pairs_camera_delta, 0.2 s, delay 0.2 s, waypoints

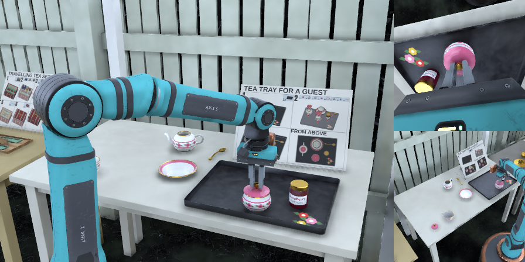R 182 159 1308, 4 93 36, -93 -10 36, 15. Camera 720, -4 -93 -36

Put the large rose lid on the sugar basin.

position x=+0 y=+2 z=+1 rotation rx=-0.2 ry=-0.6 rz=-0.2 grip=+20
